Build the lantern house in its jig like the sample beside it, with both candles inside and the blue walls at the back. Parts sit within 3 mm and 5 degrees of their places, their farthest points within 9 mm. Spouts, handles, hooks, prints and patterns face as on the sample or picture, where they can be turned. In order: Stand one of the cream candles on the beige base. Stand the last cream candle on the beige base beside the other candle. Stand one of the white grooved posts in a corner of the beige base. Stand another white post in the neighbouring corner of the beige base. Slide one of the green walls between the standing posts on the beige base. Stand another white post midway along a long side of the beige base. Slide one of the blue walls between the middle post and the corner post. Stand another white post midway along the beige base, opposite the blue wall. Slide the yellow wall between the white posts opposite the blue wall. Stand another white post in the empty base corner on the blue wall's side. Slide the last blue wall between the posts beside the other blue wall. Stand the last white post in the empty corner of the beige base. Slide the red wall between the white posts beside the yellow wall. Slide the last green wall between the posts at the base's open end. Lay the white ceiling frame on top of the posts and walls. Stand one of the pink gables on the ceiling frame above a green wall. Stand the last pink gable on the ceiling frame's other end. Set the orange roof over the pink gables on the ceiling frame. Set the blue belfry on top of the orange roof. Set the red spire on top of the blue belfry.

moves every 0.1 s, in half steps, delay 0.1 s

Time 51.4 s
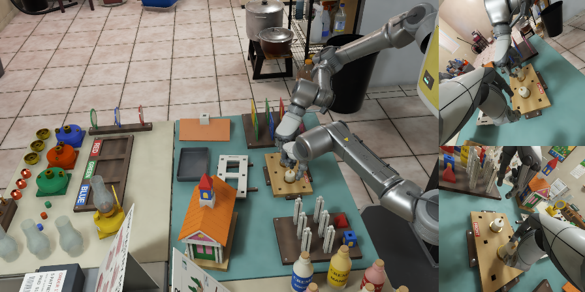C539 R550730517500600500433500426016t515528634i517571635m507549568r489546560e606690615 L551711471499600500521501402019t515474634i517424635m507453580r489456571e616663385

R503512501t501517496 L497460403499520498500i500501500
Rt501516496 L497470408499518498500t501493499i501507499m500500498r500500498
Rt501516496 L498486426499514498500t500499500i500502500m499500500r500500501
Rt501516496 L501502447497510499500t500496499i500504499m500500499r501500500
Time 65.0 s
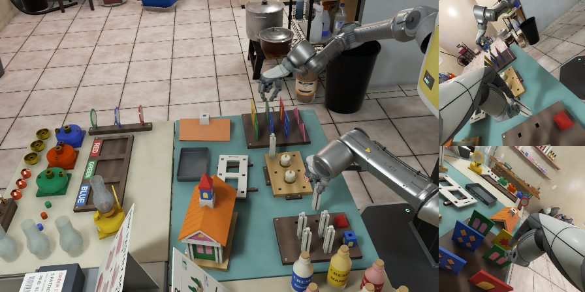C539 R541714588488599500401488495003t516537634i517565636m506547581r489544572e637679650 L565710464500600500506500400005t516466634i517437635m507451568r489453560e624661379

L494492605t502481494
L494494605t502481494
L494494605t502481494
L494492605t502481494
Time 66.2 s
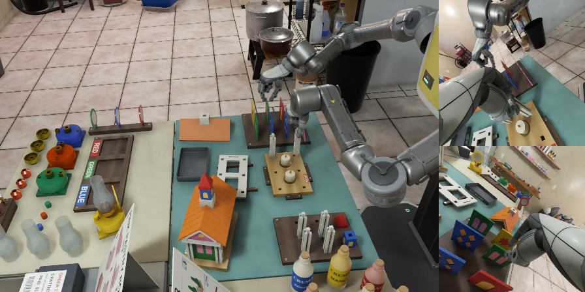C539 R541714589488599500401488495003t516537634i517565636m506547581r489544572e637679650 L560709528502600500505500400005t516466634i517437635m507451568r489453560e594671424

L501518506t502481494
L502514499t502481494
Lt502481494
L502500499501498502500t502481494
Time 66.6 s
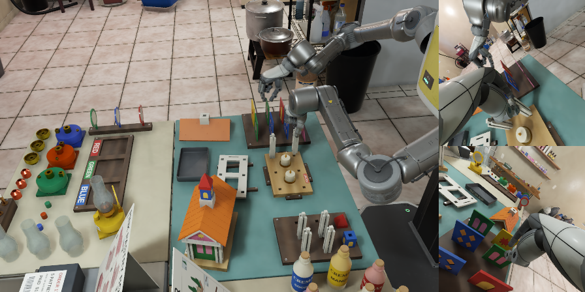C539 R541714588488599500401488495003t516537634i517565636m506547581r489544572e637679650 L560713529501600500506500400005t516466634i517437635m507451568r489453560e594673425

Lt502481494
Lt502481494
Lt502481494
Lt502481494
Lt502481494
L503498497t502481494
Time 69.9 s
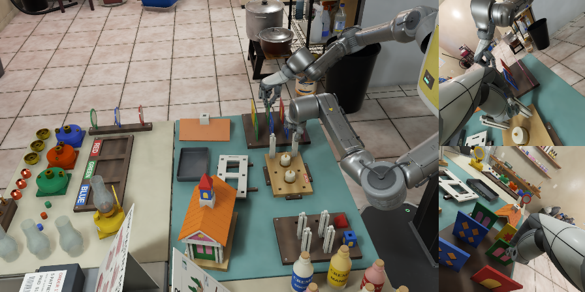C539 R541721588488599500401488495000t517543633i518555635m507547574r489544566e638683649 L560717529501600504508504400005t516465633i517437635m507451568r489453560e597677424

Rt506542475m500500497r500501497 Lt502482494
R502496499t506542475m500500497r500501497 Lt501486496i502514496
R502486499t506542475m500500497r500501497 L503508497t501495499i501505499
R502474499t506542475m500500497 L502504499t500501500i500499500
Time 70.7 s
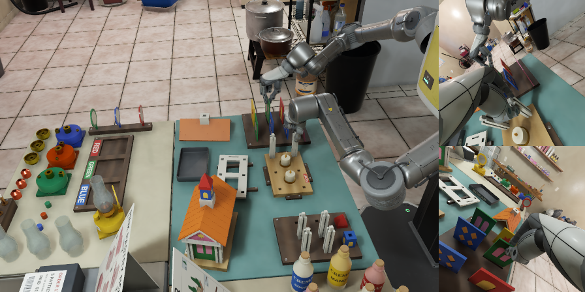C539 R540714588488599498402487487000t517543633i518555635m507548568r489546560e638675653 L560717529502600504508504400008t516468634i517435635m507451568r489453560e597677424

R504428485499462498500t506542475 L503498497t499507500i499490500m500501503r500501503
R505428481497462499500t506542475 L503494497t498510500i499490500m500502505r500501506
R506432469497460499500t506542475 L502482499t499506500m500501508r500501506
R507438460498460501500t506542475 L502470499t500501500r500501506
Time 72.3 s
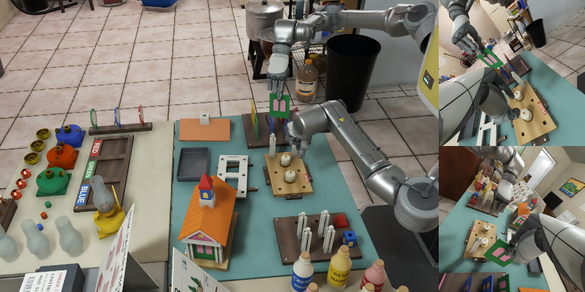C539 R547685542500599488474488404000t517543633i518555635m507548568r489547560e605655639 L555705485500600502507502400014t515471634i516428635m507453580r490457571e610663392

R510486432497464499500t506542475 L491496386i500499500
R508490440498468501500t506542475 L492496388497500499500
R509504457500474500500t506542475 L493496389
R507514475500480500500t506542475 L491496390
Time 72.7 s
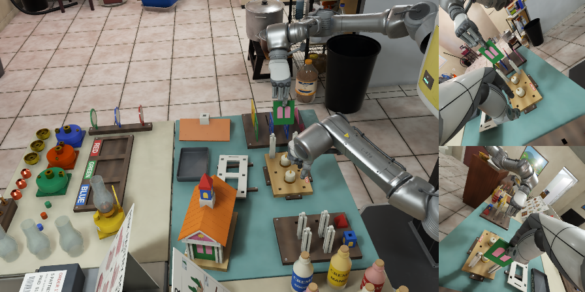C539 R548684529503599488498488401000t517543633i518555635m507548568r489547560e596656629 L553704461500600502506502400015t515472634i516427635m507453580r489457571e620658381

R502520490t506542475 L491496390498502501500
R502520499500496500500t506542475 L492498397496502502500
R503514501t506542475 L495504415
Rt506542475 L496510436
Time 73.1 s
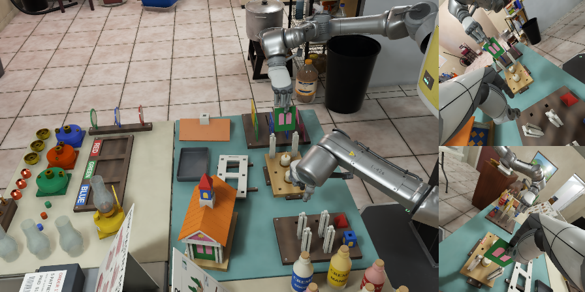C539 R548688528504599488503488401000t517543633i518555635m507548568r489547560e595658627 L551704441499600501505501400015t515472634i516427635m507453580r489457571e627655375

Rt506542475 L497518464
Rt506542475 L500520489
R502498504t506542475 L503512501
Rt506542475
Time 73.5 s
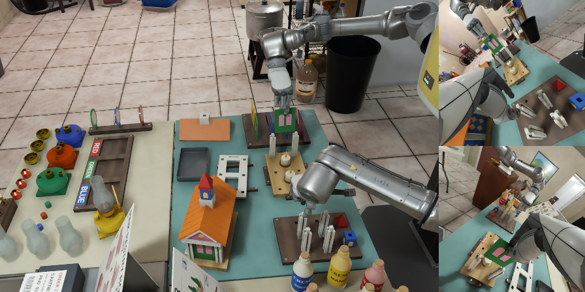C539 R548688528504599488503488401000t517543633i518555635m507548568r489547560e595658627 L550708435500600500505500400015t515472634i516427635m507453580r489457571e628656374

Rt506542475
Rt506542475
Rt506542475
Rt506542475
R503500503t506542475 L502498504
R502500505t506542475 L500498504
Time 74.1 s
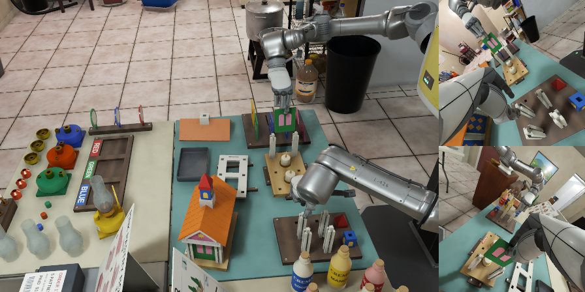C539 R548688528504599488503488401000t517543633i518555635m507548568r489547560e595658627 L550708435500600500505500400015t515472634i516427635m507453580r489457571e628656374

Rt506542475 L502498504
Rt506542475
R503498501t506542475
Rt506542475
Rt506542475 L501502502
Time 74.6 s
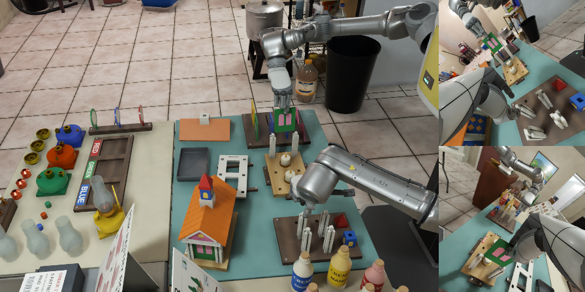C539 R548688528504599488503488401000t517543633i518555635m507548568r489547560e596658627 L550708435500600500505500400015t515472634i516427635m507453580r489457571e628656374

R502502499501502502500t506542475 L501512502
R500508500t506542475 L503524501t501496500i500503500
R500518500t505542475 L503532501t501495500i500505500e494512507
R498522501499500498500t505542475 L503534501t501495500
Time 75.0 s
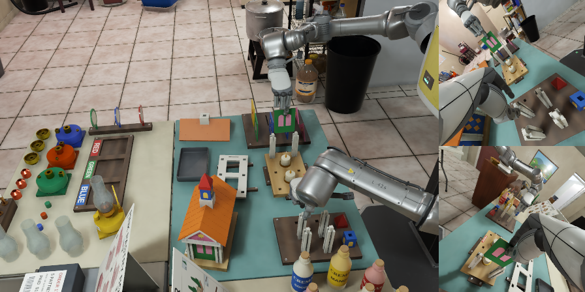C539 R548691528503599488502488401000t517543633i518555635m507548568r489547560e596659627 L550714435500600500505500400010t516468634i517431635m507453580r489457571e628658375

R496518500499500492500t505542475 L503528501t501496500i500505500
R496508500500500491500t505542475 L503518501t500496500i500505500
R502502499t505542475 Lt501496500i501505500
R507502501t505542475 Lt500496499i501504499m500500499
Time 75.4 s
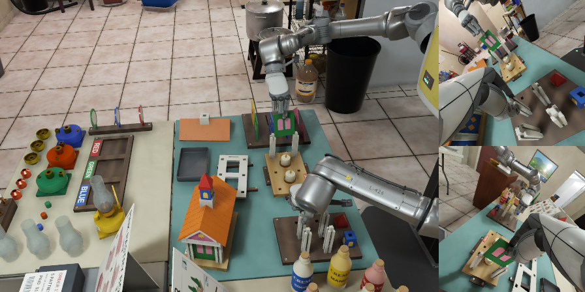C539 R548693528508599488502488401000t517543633i518555635m507548568r489547560e595661625 L550717435500600500505500400006t516465635i517434636m507453580r489457571e628660375

R510508502500500504500t505542475 Lt501488496i502511496m500500497r500500497
R510516502500500509500t505542475 Lt502481493i503518493m500500496
R512526501499500513500t505542475 Lt502481493i503518493r500500497
R510536502499500512500t505542475e516520511 Lt502480493i503519493m500500497r500500497
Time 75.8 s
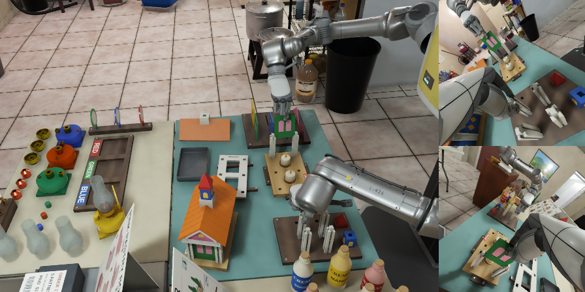C539 R549697528502599488503488401000t517543633i518555635m507548568r489547560e597663627 L550717435500600500505500400003t516464634i518435635m507453577r489457569e628660375

R507546501t505542475e511520504 Lt502481494m500500497r500500497
R503554501t505542475 Lt502481494m500500497r500500497
R501560502t505542475 Lt502481494m500500497r500499497
R503560501t505542475 Lt502481494m500500497r500499497
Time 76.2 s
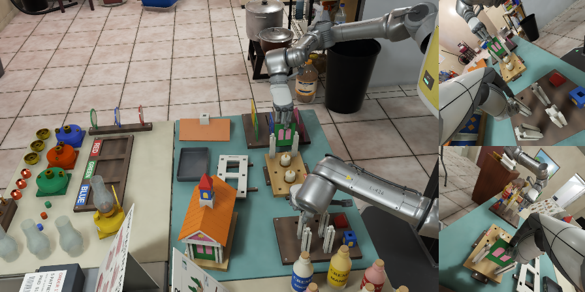C539 R549708528500599488503488401000t517543633i518555635m507548568r489547560e600668628 L550717435500600500505500400004t516464634i518435635m507453573r489456565e628660375

R503554501t505542475 Lt502481493m500500497r500499497
R503542501t505542475 Lt502481493m500500497r500499497
R503530501t505542475 Lt502481493m500500497
R503514501t505542475 Lt502481494m500499498r500499499
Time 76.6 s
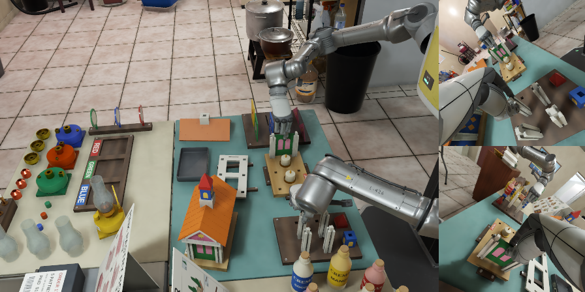C539 R549718528500599488503488401000t517543633i518555635m507548568r489547560e602673627 L550717435500600500505500400003t516464634i518435635m507453569r489455561e628660375

R503504501t505542475 Lt502481494m500499498r500499499
Rt505542475 Lt502481494m500499499
Rt505542475 Lt502481493
Rt505542475 Lt502481493
Rt502523490i504477489 L501492502t502481493
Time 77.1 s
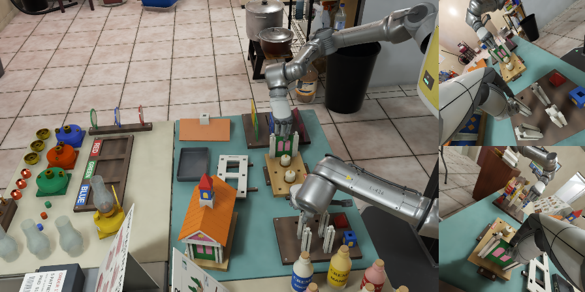C539 R549718528500599488503488401000t517543633i518555635m507548568r489547560e602673626 L550717435500600500505500400004t516463634i518435635m507452568r489454560e628660375

R501498502t500499500i500499500 L501482502t502481494
R501496502i500501500 L501470508t502481494
L499462518t502481494
Rt500500499i500500499 L495462539t502481493
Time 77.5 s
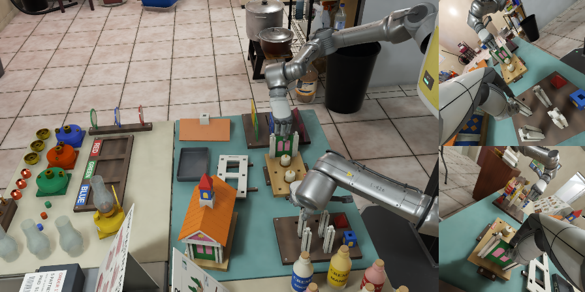C539 R549718528500599488503488401000t517539634i518555636m507548568r489547560e602673627 L550711437500600500505500400004t516464634i518435635m507452568r489454560e627658375

R503496501t500501499i499502499 L490468568
R503488501t500498499i499508499m500500501 L488478593
R501478502t499494500i498514498m500499506r500498505 L487486604502500499500
R501470502t499493501i499514499m500497505r500497507 L486492609e442514552
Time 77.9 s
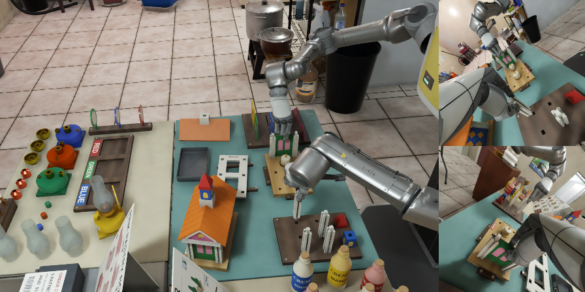C539 R549716528500599488503488401002t516536633i517562634m507548570r489546562e601672627 L548707454500600500505500400004t516463634i518435635m507452568r489454560e619659382

R503468501500502500500t499496501i499506501m500500505r500497507 L486496609e443514555
R503472503500508500500t500500501m500501505r500499506 L487498610500498500500e443514560
R504480509500516500500t500501500m499501504 L487498610
R506486519500524500500t501504500i500501500m499500505r500500503 L486496609
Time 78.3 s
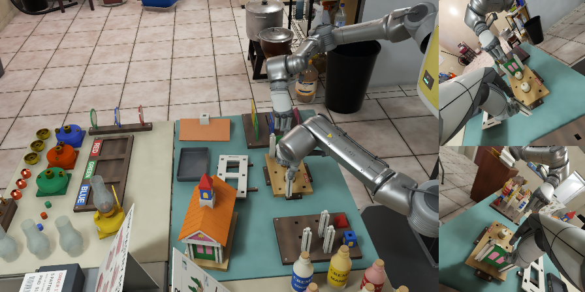C539 R549711529499599488497488401009t516533635i516569635m507547577r489544570e602670629 L544707477501600500506500400004t516463634i518435635m507452568r489454560e607662394

R508490527500530500500i500498500 L486498609503500501500
R510492528500536500500t500503499i500497499 L487502606
R510496528500538500500t501512496i502487496m500500499r500500498 L487504600
R509498531500536500500t500499500i500499500m500500501r500500499 L490508581
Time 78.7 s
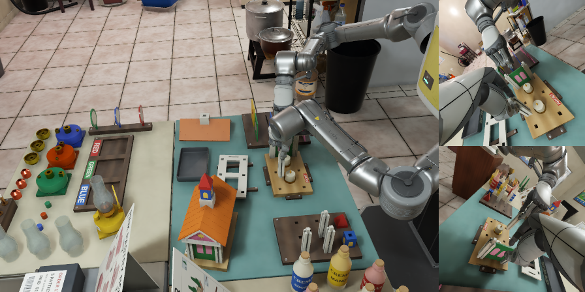C539 R551709535497599489473488405001t517539633i517564634m506547579r489543571e609671636 L541708499502600501506501400004t516463634i518435635m507452568r489454560e598665409

R509498531498536501500t500501500i500500501m500500501 L494512555
R510496528499538503500t500509497i501493497m500500498r500500498 L498516529
R510496528501538502500t499497501i499502501m500500501r500500501 L500518511
R510498528500536500500t499499501i499501501m500500501 L502516499
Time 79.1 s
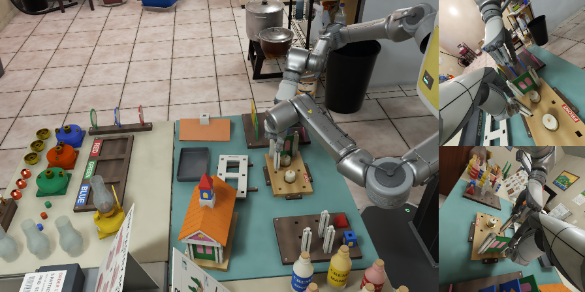C539 R552709542493599490448487416000t518544632i518560633m507547579r489543569e617675641 L540711508501600501506501400004t516463634i518435635m507452568r489454560e595667416

R508500529500536500500t500504499i501495499m500500499r500500499
R508500529500538500500t499496501i500501501m500500501r500500501
R510500528502538499500m500500501r500500501
R510500528502536499500
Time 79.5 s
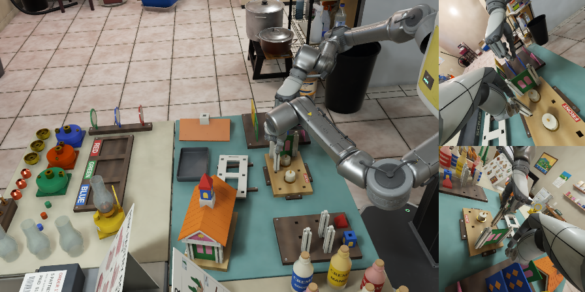C539 R554709549491599492425488435001t516538634i517564636m507547580r489543571e624680642 L540712508501600501506501400004t516463634i518435635m507452568r489454560e595668416

R510500528500536500500
R508502529501536502500
R508502529503536501500
R508502529502538499500
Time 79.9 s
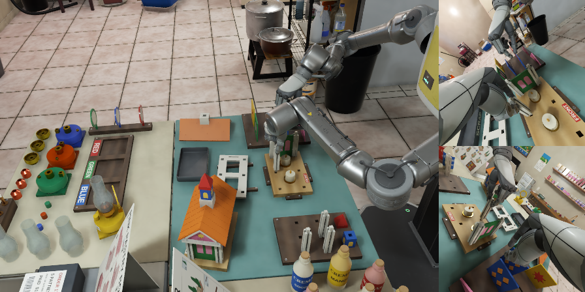C539 R555709555489599494412487455003t516536634i517564636m507547580r489543571e629686642 L540712508501600501506501400004t516463634i518435635m507452568r489454560e595668416

R509502526500538500500
R509504526500536500500
R508506527502536499500
R508508523502532499500
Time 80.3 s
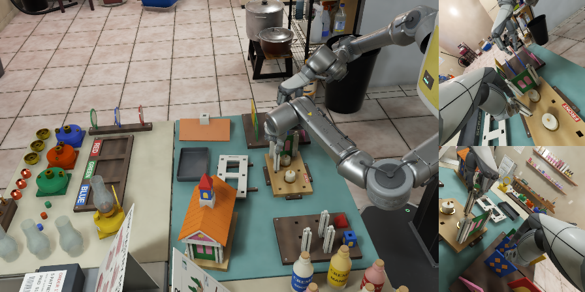C539 R557710562488599497402488484003t516536634i517564636m507547580r489543571e632692639 L540712507501600501506501400004t516463634i518435635m507452568r489454560e595668416

R507510516502526499500
R504512509502518499500
R502514504503510501500
R502512499
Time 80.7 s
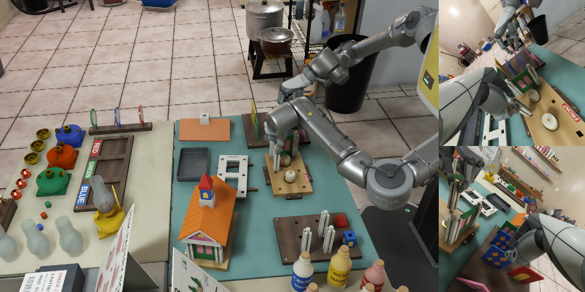C539 R557713564488599499401488494003t516536634i517564636m507547580r489543571e634695637 L540712507501600501506501400004t516463634i518435635m507452568r489454560e595668416

hold
hold
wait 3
R503498497 L503498497
hold
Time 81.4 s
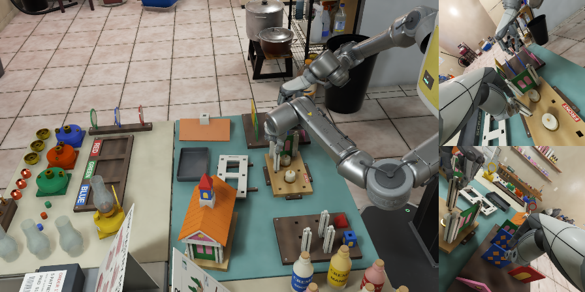C539 R557714564487599499401487495003t516536634i517564636m507547580r489543571e634696637 L540712507501600501506501400004t516463634i518435635m507452568r489454560e595668416

hold
hold
R502504499 L501500497500498500500
R501512497
R501524497500502500500 L503500497503496501500
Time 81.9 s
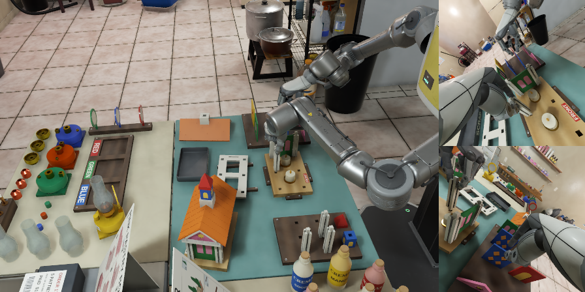C539 R557715564488599499401488495003t516536634i517564636m507547580r489543571e634697636 L540713507501600501507501400004t516463634i518435635m507452568r489454560e596668415

R502530499t500502500i500497500 L503500497
R504528498t501505500i501494500 L503504497
R502518499t501505500i501494500 L501506497
R502508499t501505500i501494500 L501510497t505481494
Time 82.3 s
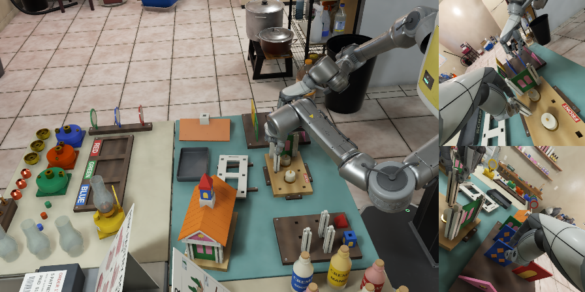C539 R557721564488599499401488495000t517540634i518560636m507547580r489543571e637699635 L540714507501600503508502400004t516463634i518435635m507452568r489454560e597669415

Rt501505500i500495499 L502510499t505481494
Rt501507498i501491497m500500499 L502514499t505481494
Rt503524490i505475488m500500497r500500497 L504518498t505481494
Rt505538478i508462476m500500496 L504520498t505481494
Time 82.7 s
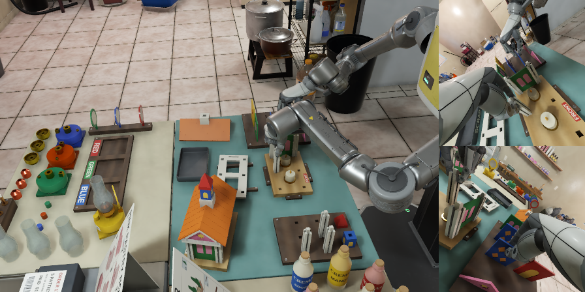C539 R557721564488599499401488495000t517542635i518557636m507547580r489543571e637699635 L540716507500600503508503400004t516463634i518435635m507452568r489454560e597670415

Rt506542474i510459472r500500497 L504520498t505481494
Rt506542475i510458472m500500497r500500497 L502516499t505481494
Rt506542475m500500497r500500497 Lt505482494
Rt506541476m500500497r500500497 Lt505482494
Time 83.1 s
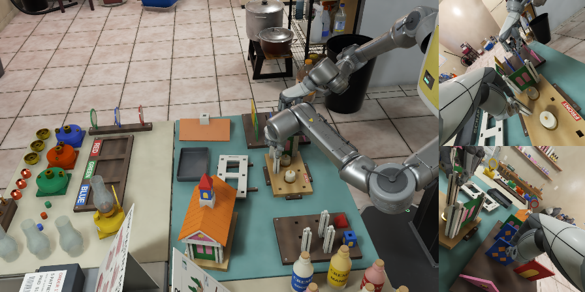C539 R557721564487599499401487495000t518544634i518557635m507547576r489543567e637699635 L540717507500600503508503400004t516463634i518435635m507452568r489454560e597671415

Rt506541476m500500497r500501497 Lt505482494
Rt505541476m500500497r500501497 Lt505482494
Rt505541476m500500497r500501497 Lt505482494
R501494497t505541476m500500497 L504510498t503491497i501510497
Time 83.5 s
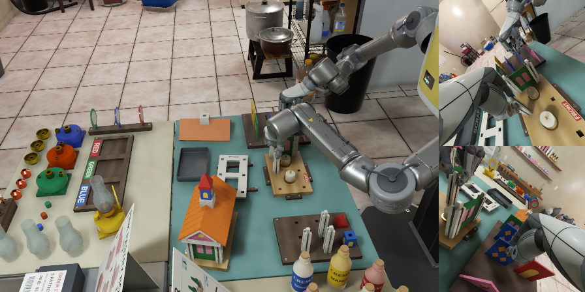C539 R557721564487599499401487495000t518544634i518557635m507547571r489545563e637699635 L540717507500600503508503400004t516463634i518435635m507452568r489454560e597671415

R501482497t505541476m500501497r500501498e486488504 L504506498t500500501i500501500
R499464498t505541476 L504504498t500501500i500499500
R498446496t505541476r500502499
R492428491499500498500t505541476 L504502498t500500499i500499499
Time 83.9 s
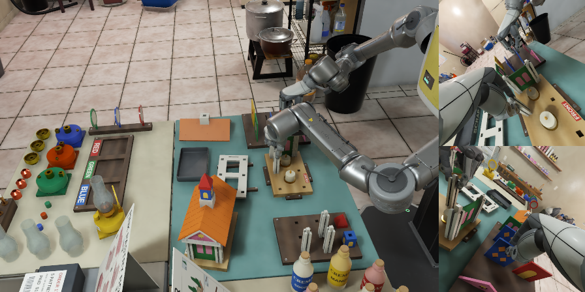C539 R557715563487599499401487496000t517544634i518557635m507548568r489546561e634696636 L540717507501600502508502400007t516465634i518433636m507452568r489454560e597671415

R479414481t505541476 L504498498t500501500i500499500
R462410469t505541476 Lt499505500i500495500m500500501r500500501
R450420456t505541476 Lt498509500i499491500m500500502r500502505
R444430446498500501500t505541476 L502490499i499493500m500502508r500501506
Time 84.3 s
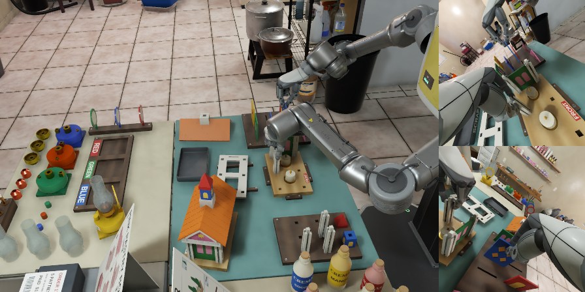C539 R551699559488599499401488496000t518544634i518557635m507548568r489547560e617690629 L540717507501600502508502400011t515468634i518430635m507452568r489454561e597671415

R440442439t505541476e416466438 L502478499t499504500m500502508r500501506
R441450430t505541476i510457471e420466432 L504464498m500501508r500501506
R448458420t505541476 L504454498m500500502r500501505
R464466413498500501500t505541476 L505454491m500500502r500501503
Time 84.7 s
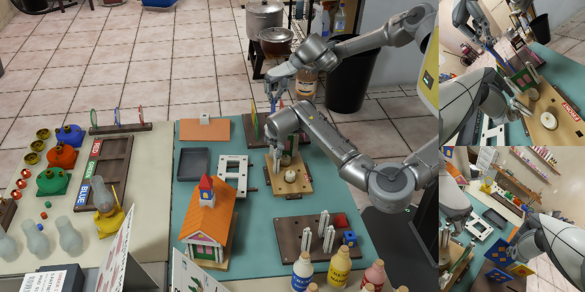C539 R536687543489599498401488496000t517544634i518557635m507548568r489547560e600683615 L540711507501600503508502400019t514474634i517424635m507454578r489456570e596668414

R487472410t505541476 L509464476m500500502
R507478412t505541476 L519476454m500499503r500500501e514482461
R527486416t505541476 L530486430t500494499i500506499m500499501r500500499
R531498432498500501500t505541476 L538490411498502501500t500499500i499501500m500499501r500500501
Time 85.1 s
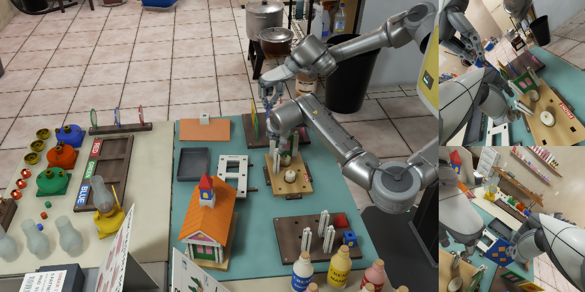C539 R535683527489599497401488496000t517544634i518557635m507548568r489547560e592682599 L542706500500600502508502400019t515474634i517424635m507453580r489457571e600664405

R526512456498500501500t505541476 L539494404t500497500i500503500r500500501
R516522478t505541476 L540496402t500491498i501509498m500500498r500500498
R507524495t505541476 L540496402t500499500i500502500m499500500r500500499
R503518501t505541476 L540496402497502499500t499503501i499498501m500500501r500500501
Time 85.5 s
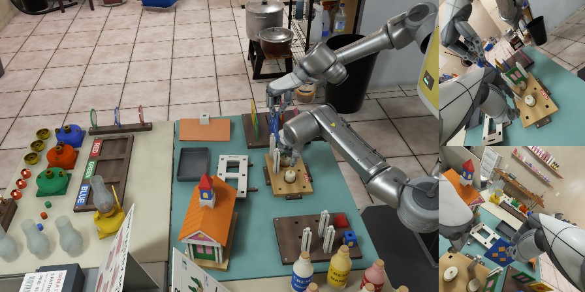C539 R539686518488599497401488496000t517544634i518557635m507548568r489547560e592685594 L550705479499600502508502400008t516467633i517432634m507453579r489456570e612662389

Rt505541476 L540496402i499495501r500500501
Rt505541476 L540496402r500500501
Rt504541476 L540496402499502498500t500501500
Rt504541476 L541496404
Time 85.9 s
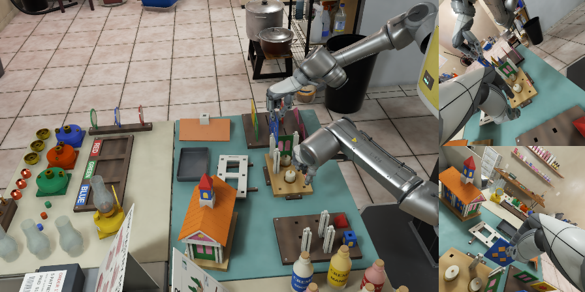C539 R539688518488599497401488496000t517544634i518557635m507548568r489547560e592685595 L559704456499600501506501400016t515472635i516427635m507453580r489457571e626657376

Rt504541476 L539498404497502499500e563464455
Rt504541476e497494503 L534502418
Rt504541476 L525508437
Rt504541476 L515514460
